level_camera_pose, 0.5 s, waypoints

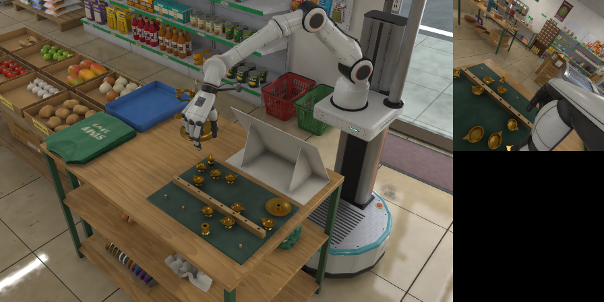R -98 1014 1391, 2 100 -6, -56 -3 -83, 61, tips 22 -1 177, 22 102 178, 9 62 105, -14 57 94, -31 56 84. Base. Camera 2041, -1 61 79, 100 1 0
R475754598502600494444497417061t500500500i500500500m500500500r500500500l500500500 B500500500

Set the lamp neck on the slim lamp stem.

R475761563508598484422496438039t500523500i500499500l501500499
